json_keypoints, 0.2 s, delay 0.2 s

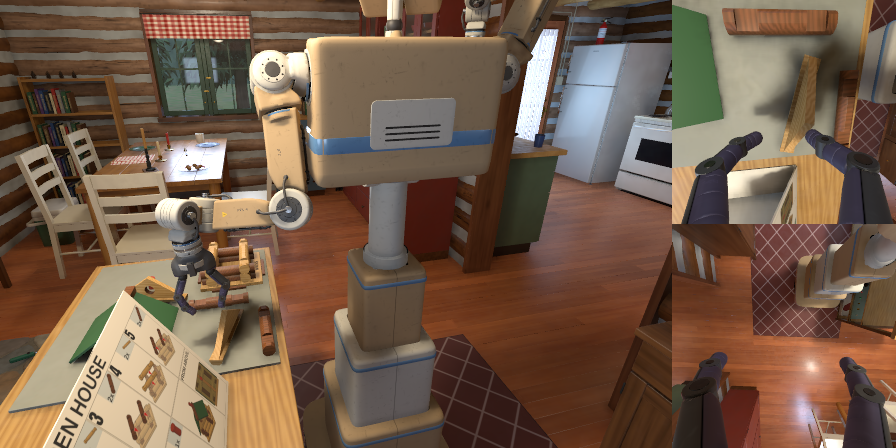R 283 -371 546, 0 0 -100, 0 100 0, 126, tips 0 -74 146, 0 74 147. L -94 485 114, -1 -10 -99, 1 -99 10, 49, tips 0 33 146, 0 -33 147. Base. Camera -867 355 635, 89 -21 -40, -24 -97 -1
{"right": {"points": [283.3, -370.5, 666.3, 283.3, -443.8, 546.5, 283.2, -297.7, 546.1], "thumb": [0.0, -74.4, 146.1], "index": [0.0, 73.7, 146.7]}, "left": {"points": [-93.0, 497.9, 233.8, -93.9, 451.0, 118.1, -94.8, 519.7, 110.9], "thumb": [0.0, 32.9, 145.9], "index": [0.0, -32.8, 146.9]}, "base": [0.0, 0.0, 0.000]}

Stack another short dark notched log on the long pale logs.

{"right": {"points": [283.1, -380.4, 663.8, 283.0, -453.2, 543.6, 282.9, -307.1, 543.9], "index": [0.0, 73.6, 146.8]}, "left": {"points": [-93.3, 490.8, 237.1, -94.2, 444.5, 121.1, -95.1, 513.2, 114.3], "index": [0.0, -32.7, 147.0]}, "base": [-1.8, -74.4, 0.002]}
